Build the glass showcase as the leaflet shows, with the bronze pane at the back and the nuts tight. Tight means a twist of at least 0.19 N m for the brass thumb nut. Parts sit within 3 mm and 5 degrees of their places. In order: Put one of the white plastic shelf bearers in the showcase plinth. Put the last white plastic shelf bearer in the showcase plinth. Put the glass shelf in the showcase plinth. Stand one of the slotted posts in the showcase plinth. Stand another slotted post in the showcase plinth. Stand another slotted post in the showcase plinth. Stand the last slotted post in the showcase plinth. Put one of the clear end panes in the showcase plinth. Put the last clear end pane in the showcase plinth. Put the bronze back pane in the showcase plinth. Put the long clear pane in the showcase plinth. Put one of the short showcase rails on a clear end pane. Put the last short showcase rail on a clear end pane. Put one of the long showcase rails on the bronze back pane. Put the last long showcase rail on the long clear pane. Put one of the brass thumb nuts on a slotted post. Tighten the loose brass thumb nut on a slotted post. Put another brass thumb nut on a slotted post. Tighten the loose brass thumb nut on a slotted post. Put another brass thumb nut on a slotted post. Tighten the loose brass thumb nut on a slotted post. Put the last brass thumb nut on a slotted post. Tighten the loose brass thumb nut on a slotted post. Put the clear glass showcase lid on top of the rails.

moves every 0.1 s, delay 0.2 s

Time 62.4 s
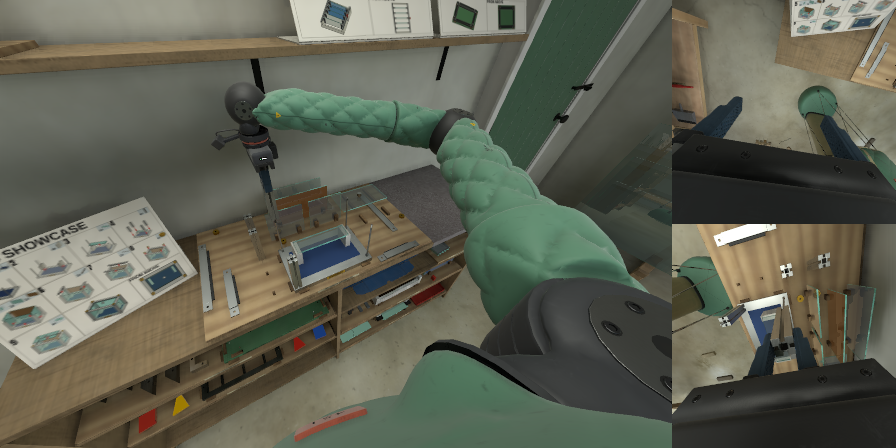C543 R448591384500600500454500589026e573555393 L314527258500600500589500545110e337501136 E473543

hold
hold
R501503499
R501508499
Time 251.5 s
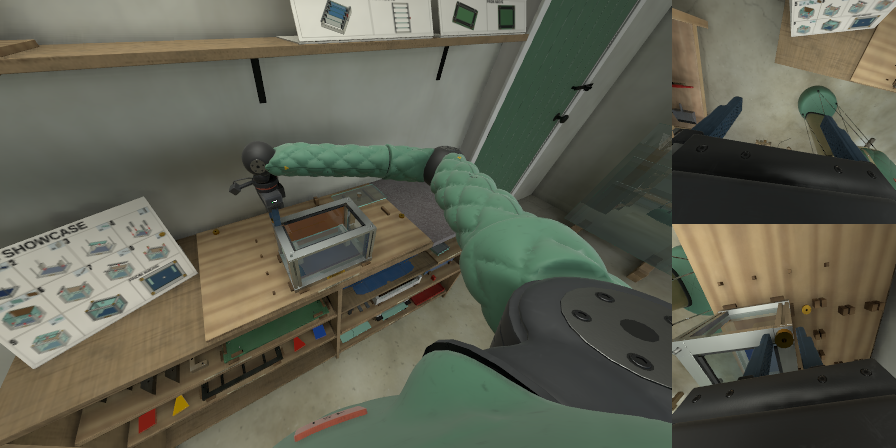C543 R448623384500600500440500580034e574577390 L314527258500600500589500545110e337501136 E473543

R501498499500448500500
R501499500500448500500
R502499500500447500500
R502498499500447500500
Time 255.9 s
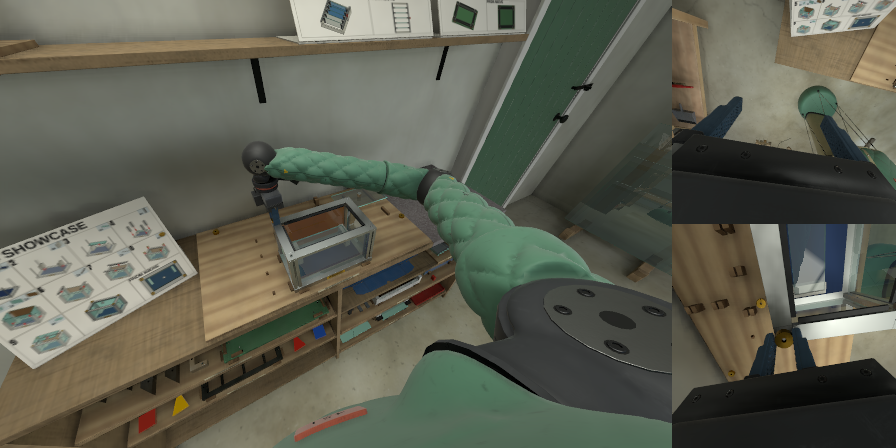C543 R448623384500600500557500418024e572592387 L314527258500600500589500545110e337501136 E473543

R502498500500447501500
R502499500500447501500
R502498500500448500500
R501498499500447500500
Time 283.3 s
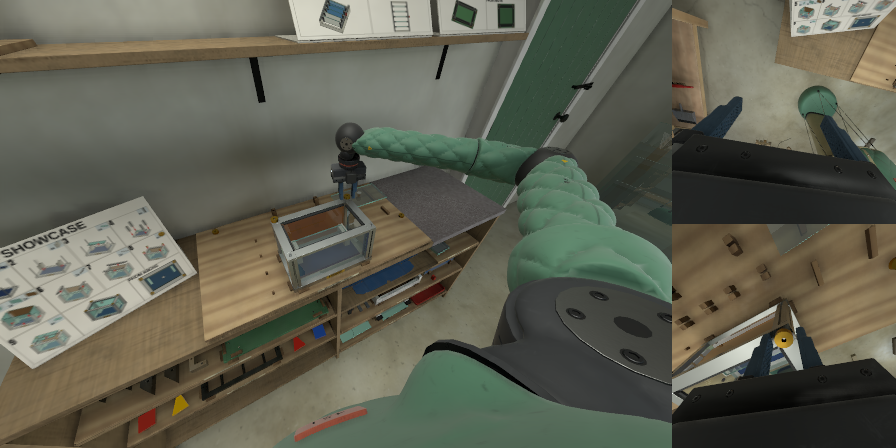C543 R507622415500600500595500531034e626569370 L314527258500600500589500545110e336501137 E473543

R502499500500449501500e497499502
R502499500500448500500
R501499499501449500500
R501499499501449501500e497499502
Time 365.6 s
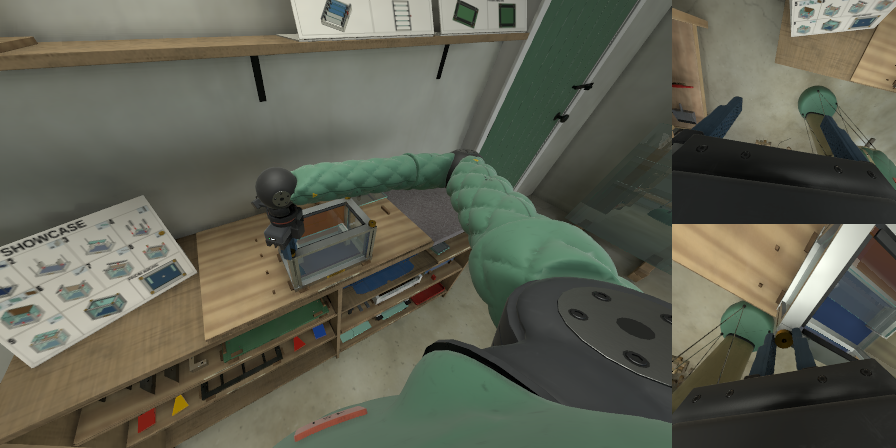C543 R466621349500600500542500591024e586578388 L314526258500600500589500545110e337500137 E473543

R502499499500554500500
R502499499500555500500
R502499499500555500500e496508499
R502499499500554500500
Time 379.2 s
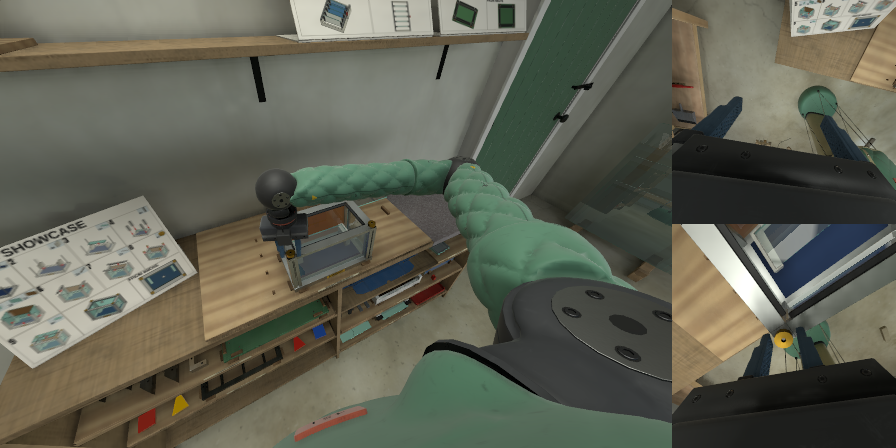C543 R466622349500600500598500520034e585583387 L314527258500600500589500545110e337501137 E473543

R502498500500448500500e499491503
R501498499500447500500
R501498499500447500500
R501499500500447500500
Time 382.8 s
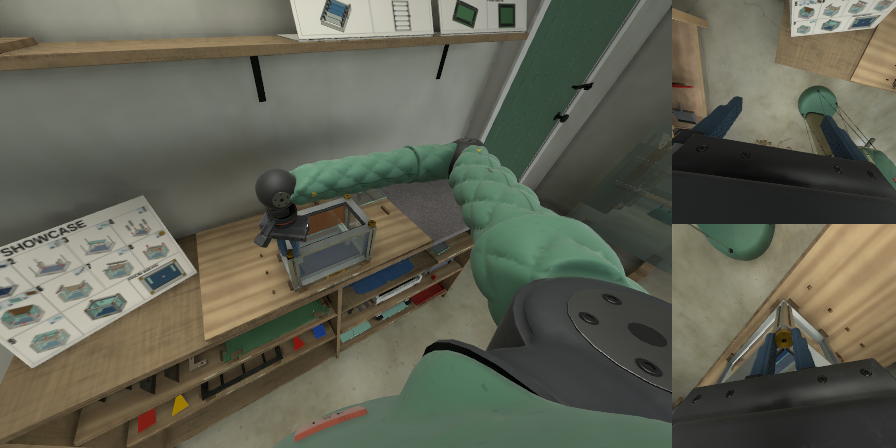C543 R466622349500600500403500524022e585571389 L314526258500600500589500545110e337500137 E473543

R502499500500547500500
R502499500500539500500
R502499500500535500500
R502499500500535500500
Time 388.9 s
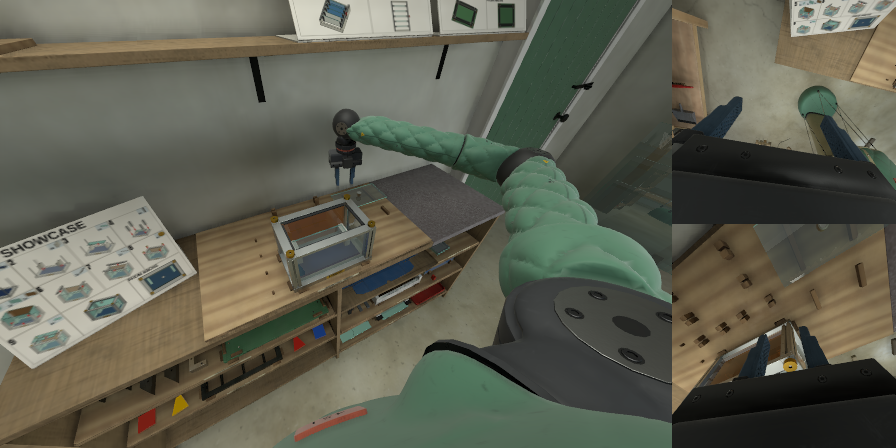C543 R506618435500600499598500522042e618571375 L314527258500600500589500545110e336501137 E473543

R526510552501488500500
R524517551501488500500
R520530541501490500500
R516542531501494500500
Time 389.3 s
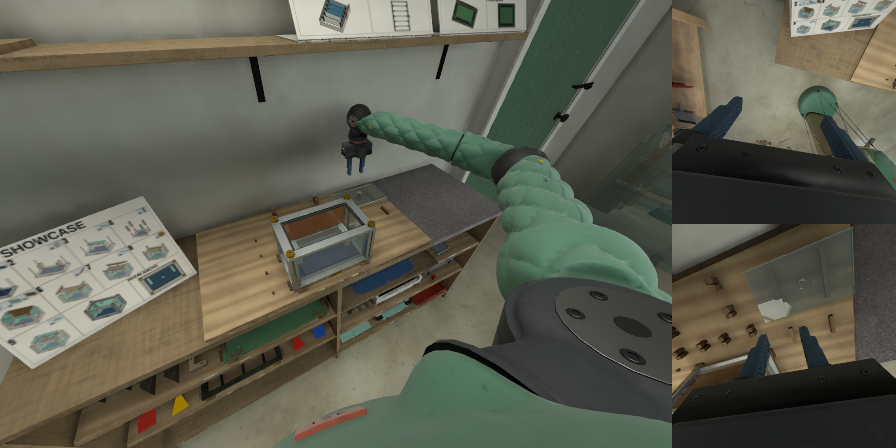C543 R518622459500600499592500539042e615572376 L314526258500600500589500545110e336501136 E473543

R510548519501497500500e484514506
R504547509e486515504
R501535502
R500522499
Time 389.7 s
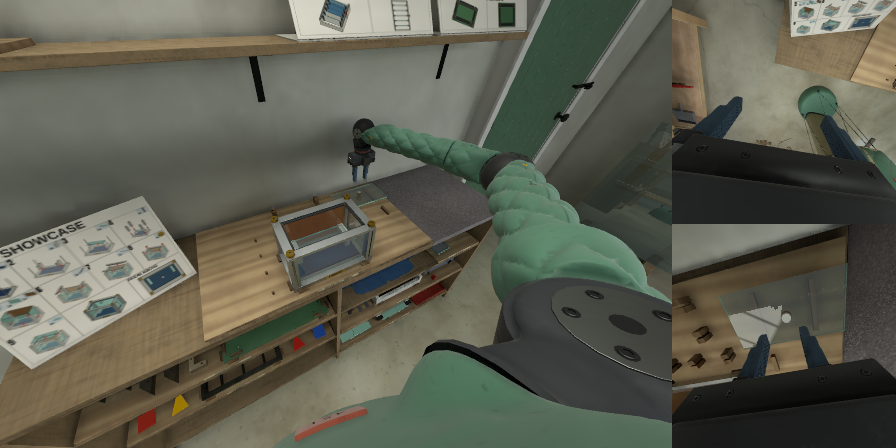C543 R524640471500600499589500546042e611576378 L314526258500600500589500545110e336501136 E473543

R500508499
hold
hold
hold
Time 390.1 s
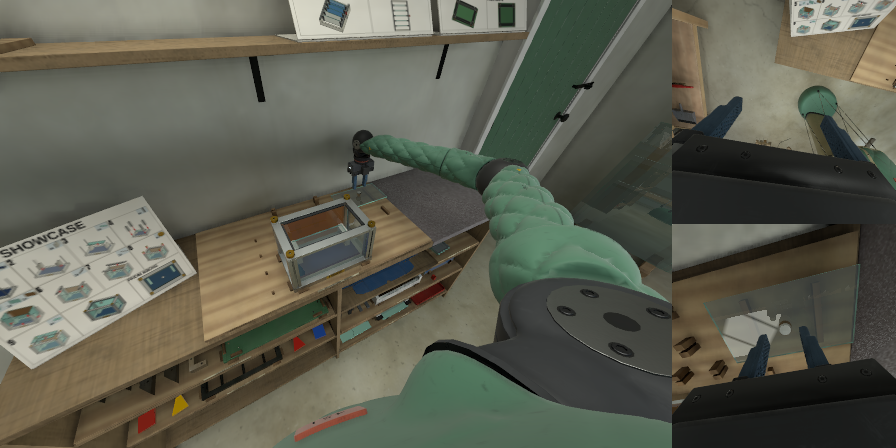C543 R524649471500600500589500546042e609580378 L314526258500600500589500545110e336501136 E473543

hold
hold
R500500499
hold
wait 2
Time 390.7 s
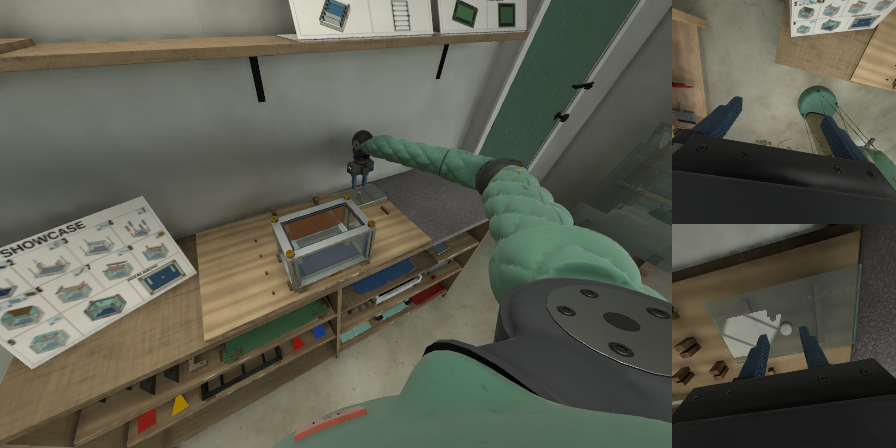C543 R524649471500600500589500546042e609580378 L314526258500600500589500545110e336501136 E473543

R503504499
R505510498
R504517498
R502520499
R501517499
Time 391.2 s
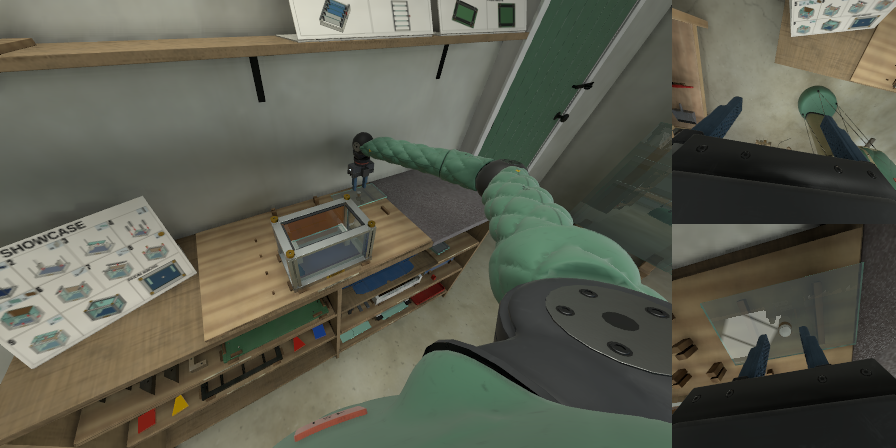C543 R525652471500600500589500546042e609581377 L314526258500600500589500545110e336501136 E473543

R501512499
R501505499
hold
hold
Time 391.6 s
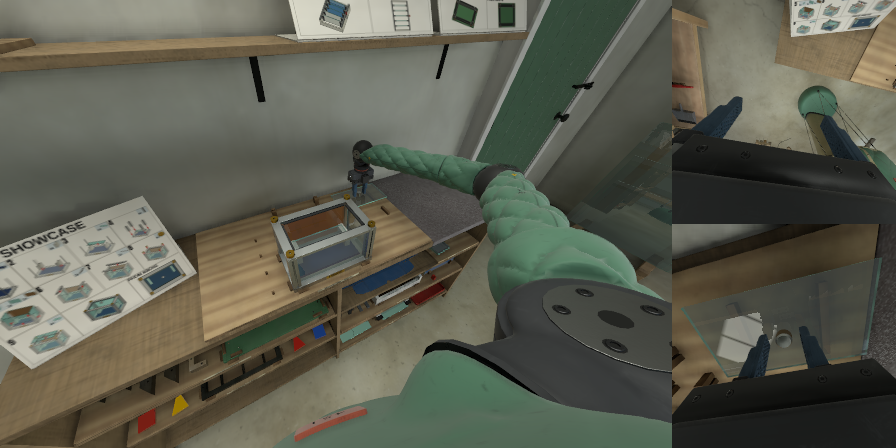C543 R525660470500600500589500546042e608584377 L314526258500600500589500545110e336501136 E473543

R501499500500501500460
R501499500500500500460
R501499499500500500460
R501499499500500500463
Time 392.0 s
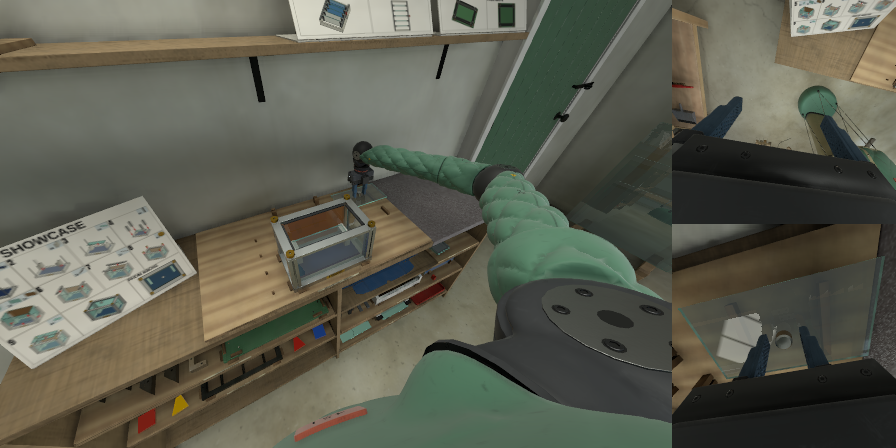C543 R525660471500600500589500546042e608584377 L314526258500600500589500545110e336501136 E473543

hold
hold
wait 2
R501491500
R501482500
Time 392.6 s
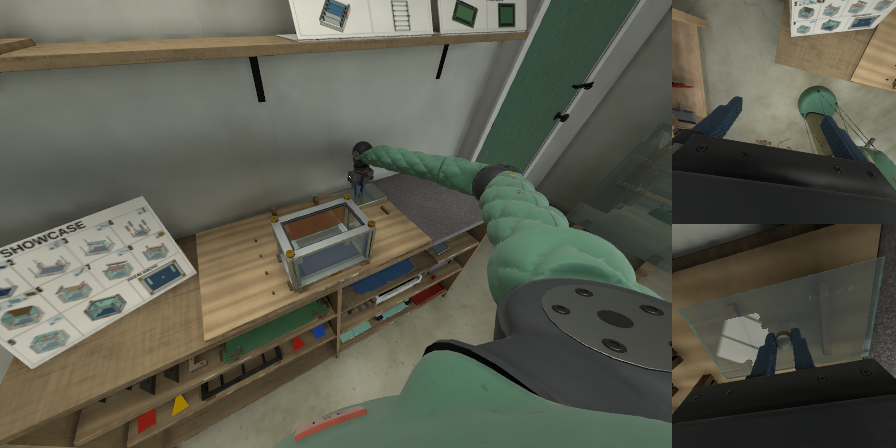C543 R525660470500600500589500546022e608584377 L314526258500600500589500545110e336501136 E473543

R501466499
R501452498
R500443498
R499442495
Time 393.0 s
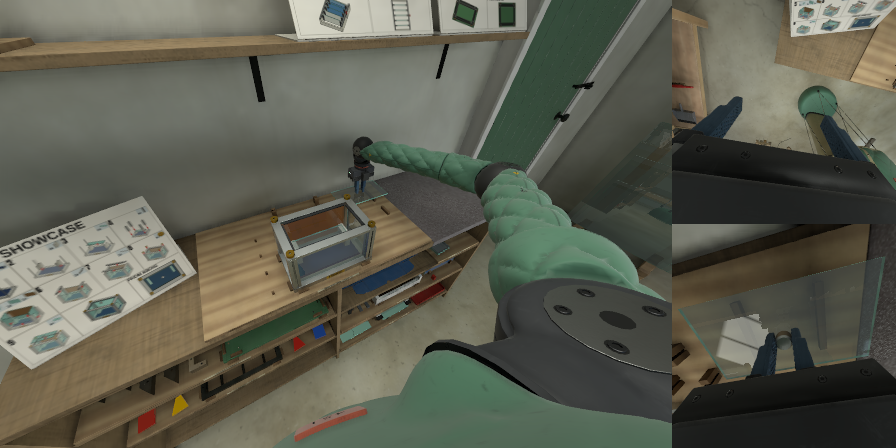C543 R525653470500600500589500546022e610581377 L314526258500600500589500545110e336501136 E473543

R495443488
R491448478
R486458467
R482468457
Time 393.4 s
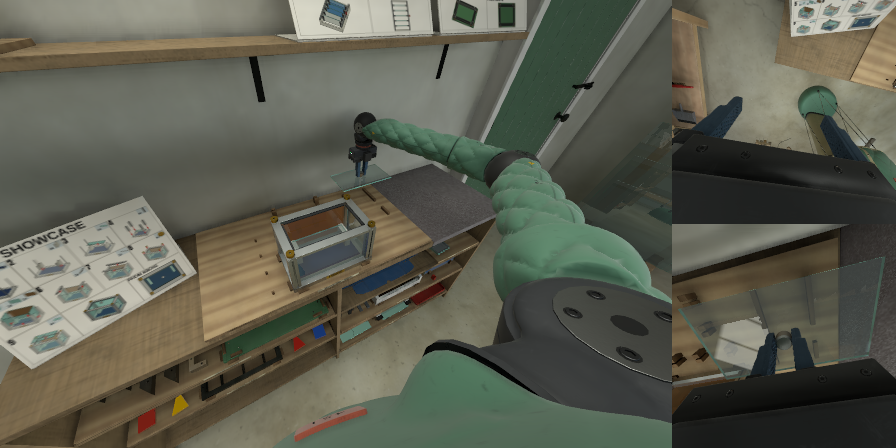C543 R524629468500600500589500546022e613573377 L314526258500600500589500545110e336501136 E473543

R479479450e507493497
R477487447e504498498
R478491447e501503499
R477493446e500501500
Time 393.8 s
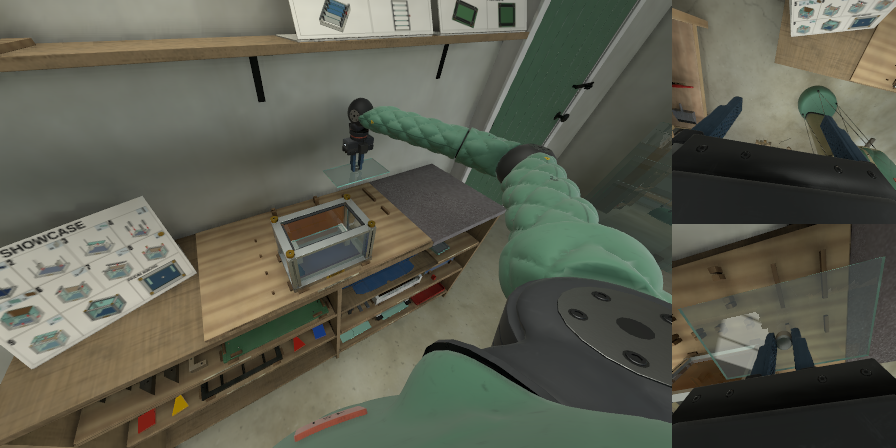C543 R516615451500600501589500546022e618569375 L314526258500600500589500545110e336501136 E473543

R477493446
R477492446
R477492446
R477493446
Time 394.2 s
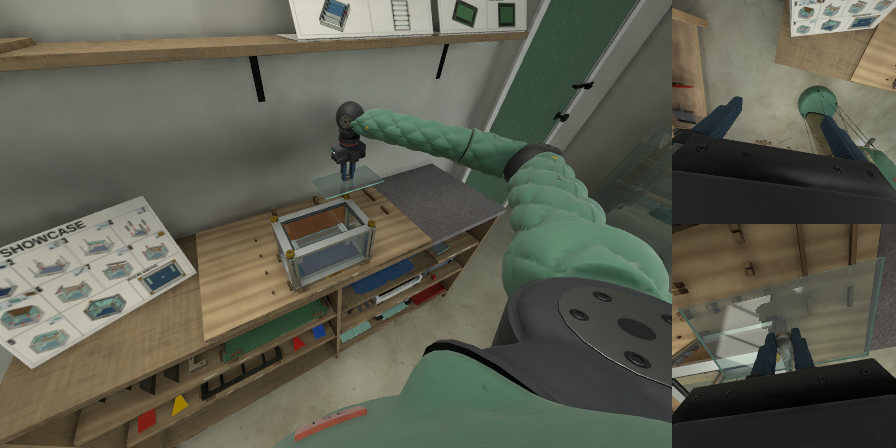C543 R506612428500600501589499546022e620568374 L314526258500600500589500545110e336501136 E473543

R477493445
R478493447
R478493446
R479496448
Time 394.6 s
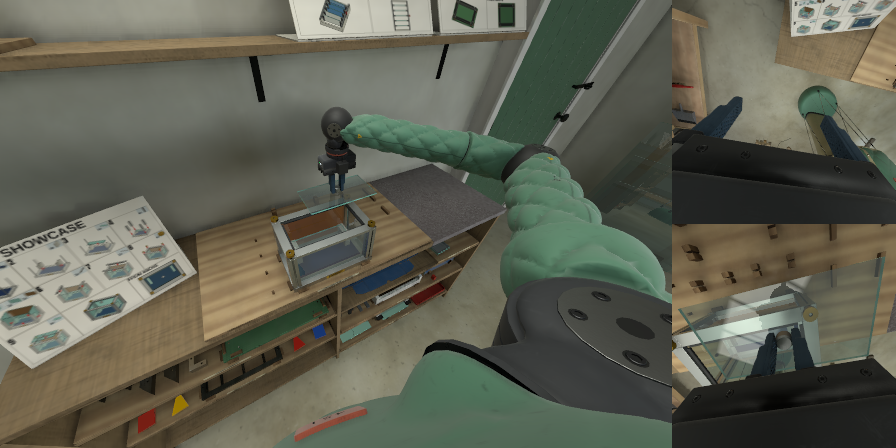C543 R496609405500600501589499546022e618569375 L314526258500600500589500545110e336501137 E473543

R485511462e485508507
R491527476e491512503
R496527488e494513501
R500519496e497509500
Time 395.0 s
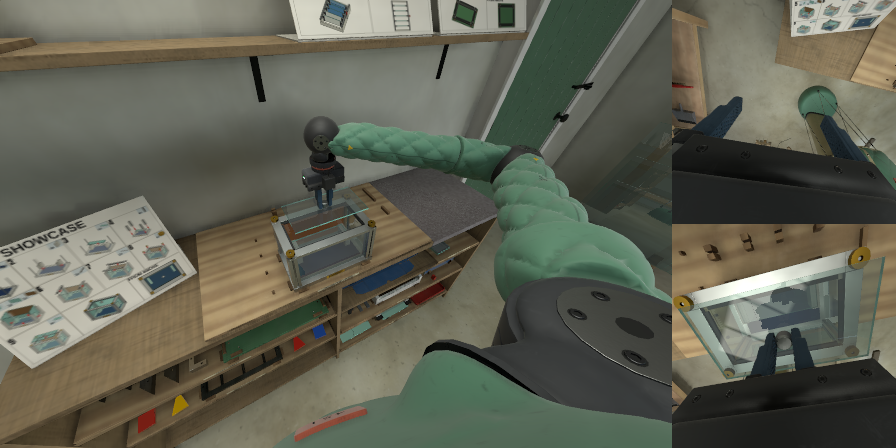C543 R488610385500600501589499546022e613571378 L314526258500600500589500545110e336501137 E473543

R502509499
hold
hold
hold
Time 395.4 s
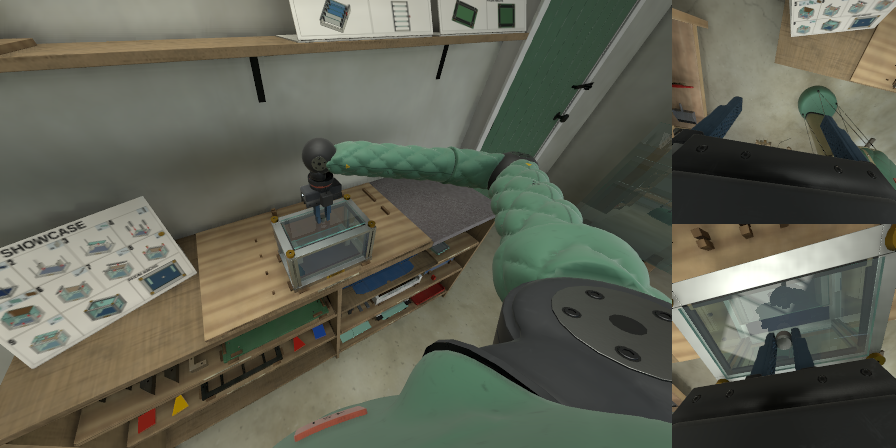C543 R486620382500600500589500546022e612575377 L314527258500600500589500545110e336501137 E473543

hold
R501500500
R500501500
R500501499
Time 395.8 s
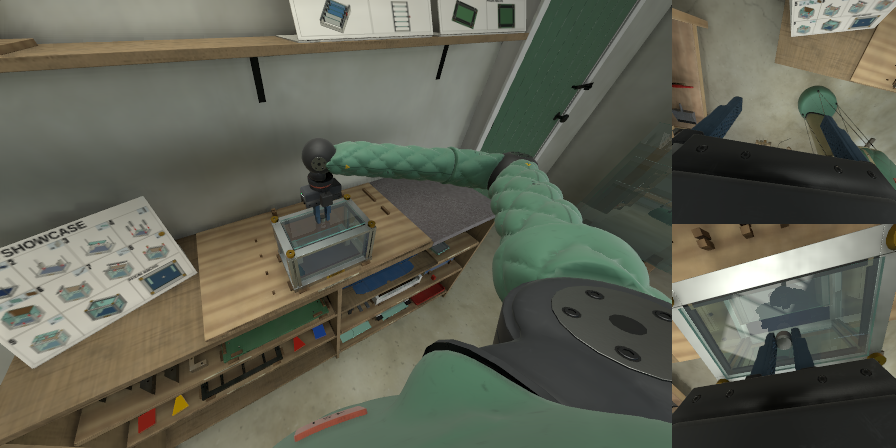C543 R486620382500600500589500546022e612575378 L314527258500600500589500545110e336501137 E473543

R501500499
R502500498
hold
R502499499
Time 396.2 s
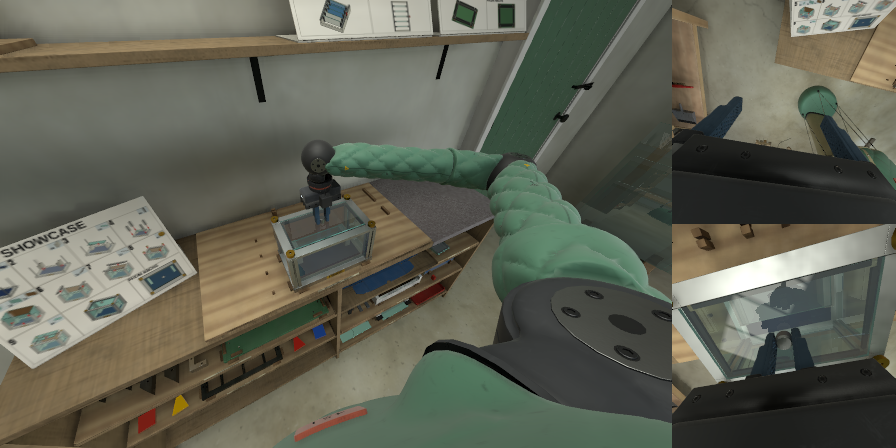C543 R486621382500600500589500546022e612576378 L314527258500600500589500545110e336501137 E473543

R503499500
R502499501
R501499501
R500499500
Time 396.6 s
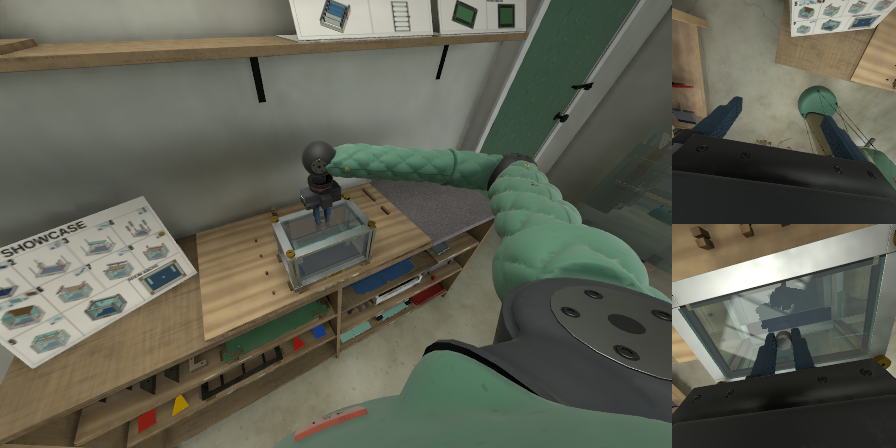C543 R486621382500600500589500546022e612576377 L314527258500600500589500545110e336501137 E473543

R500499499
R501499499
R502500499
hold
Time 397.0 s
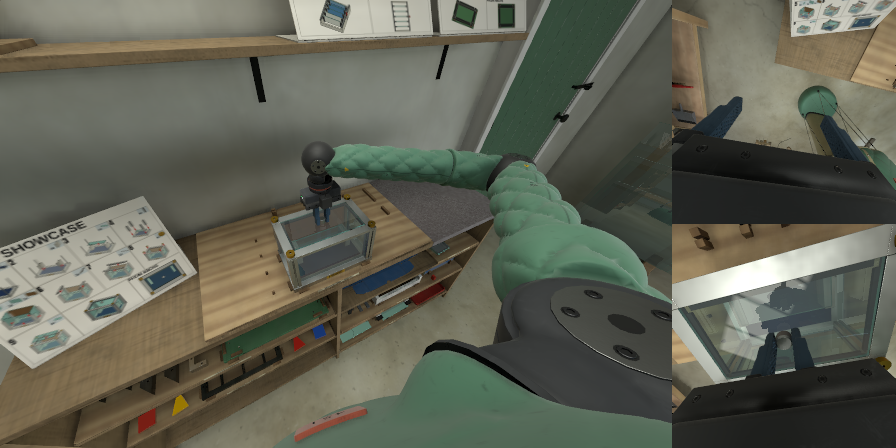C543 R486622382500600500589500546022e612576378 L314527258500600500589500545110e336501137 E473543

R502498499
hold
hold
R501499500500500501519
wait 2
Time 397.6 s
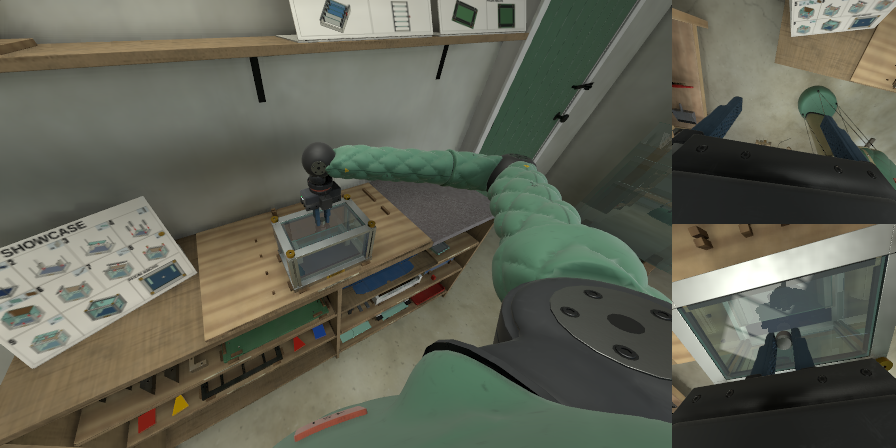C543 R486622382500600500589500546022e612577377 L314527258500600500589500545110e336501137 E473543

R502499499
hold
hold
hold
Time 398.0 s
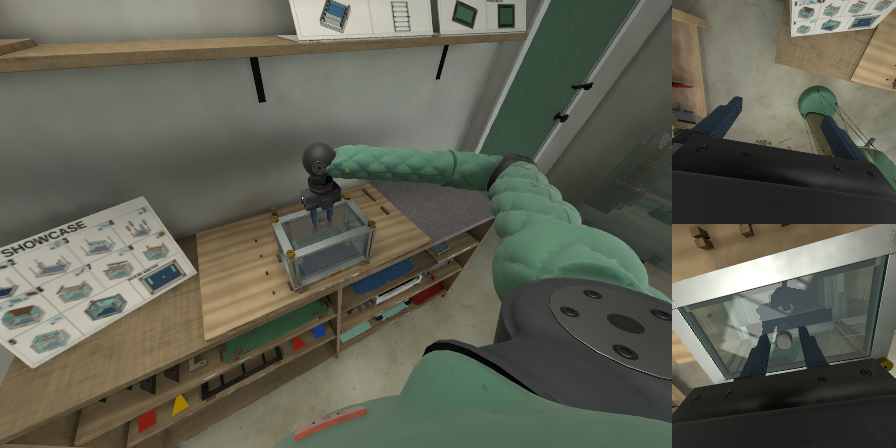C543 R486623382500600500589500546041e612577377 L314527258500600500589500545110e336501137 E473543

R501492500
R501484499
R503473496
R505463493500500500530
R509458485
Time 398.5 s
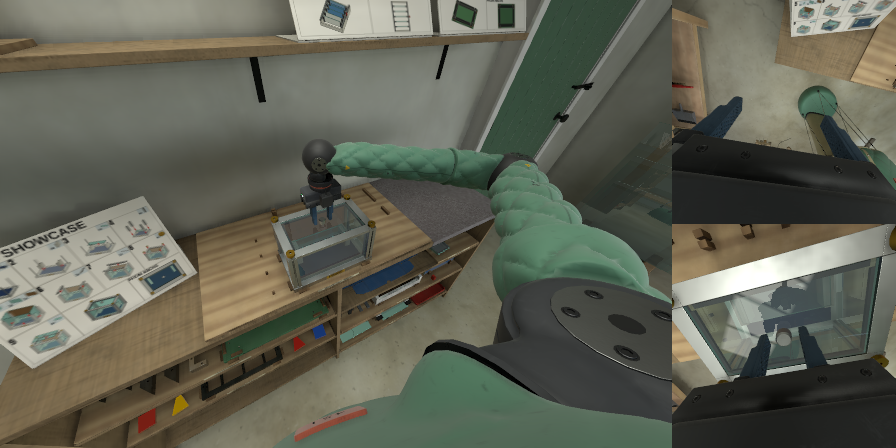C543 R486619382499600500589501546041e612576378 L314527258500600500589500545110e336501137 E473543

R513461476
R516465473
R516471473e507486498
R512478479
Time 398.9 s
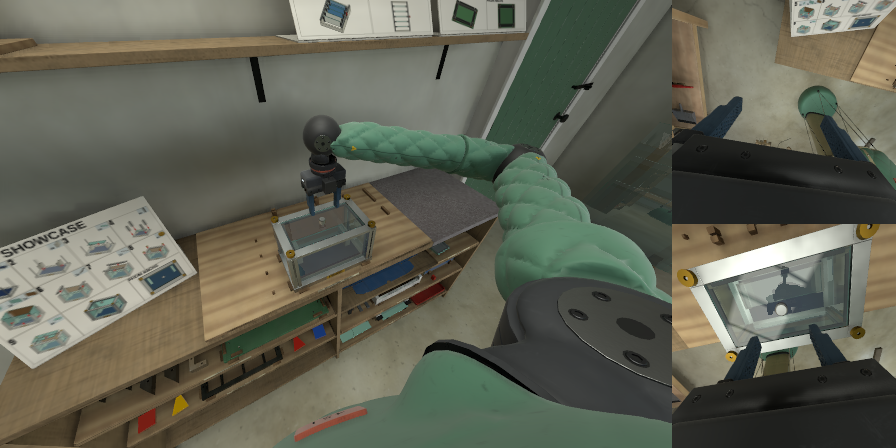C543 R489603375499600500589500546071e614569378 L314527258500600500589500545110e336501137 E473543

R507487487
R504494494
hold
hold
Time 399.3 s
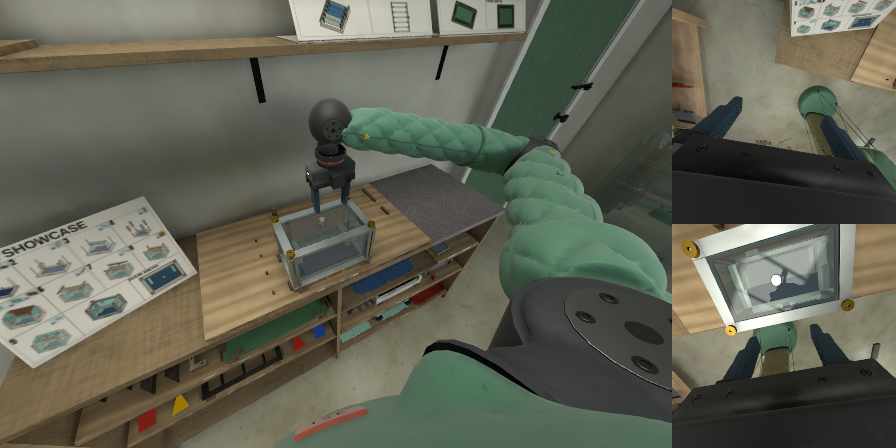C543 R494594367499600500589500546071e617565377 L314527259500600500589500545110e336501137 E473543

hold
hold
hold
R502499499
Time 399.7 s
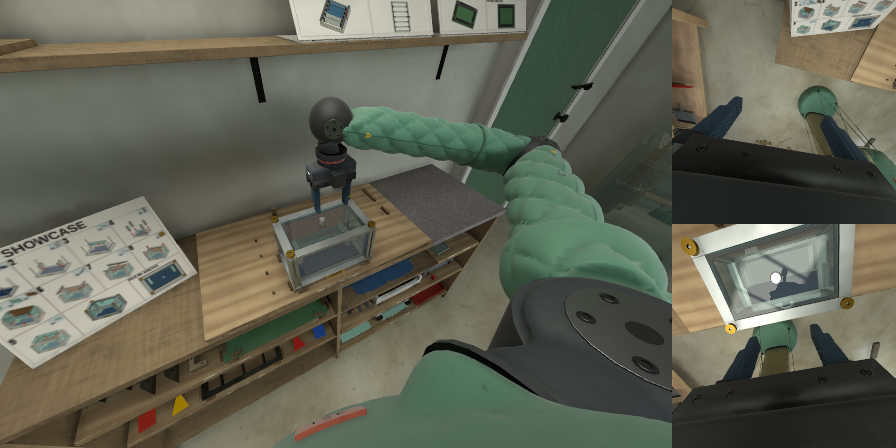C543 R494593366500600500589500546071e617565376 L314527258500600500589500545110e336501137 E473543

hold
R502499500
hold
hold
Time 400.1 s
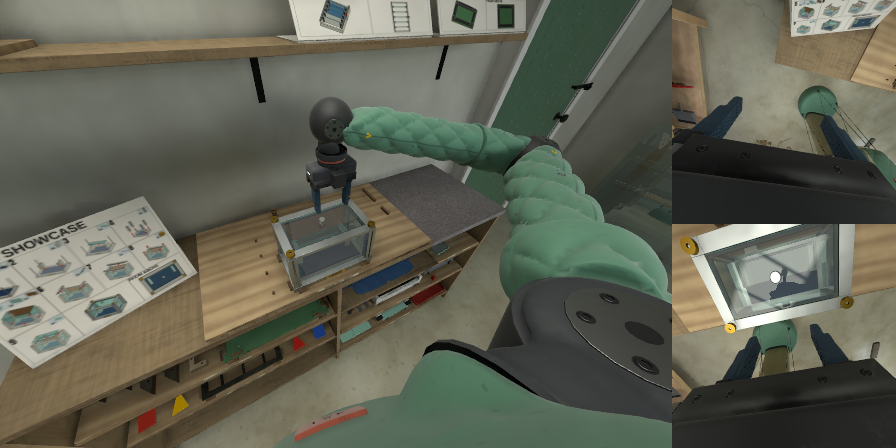C543 R494593366500600500589500546071e617565377 L314527258500600500589500545110e336501137 E473543

hold
hold
hold
hold
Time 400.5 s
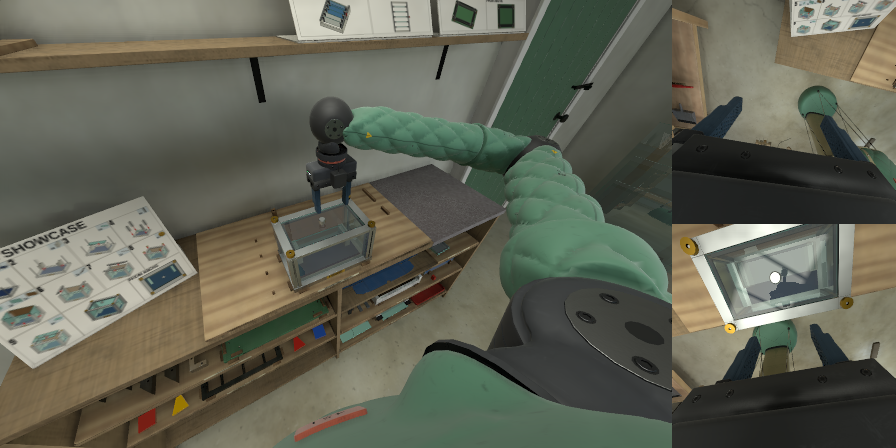C543 R494593366500600500589500546071e617565376 L314527258500600500589500545110e336501137 E473543

done
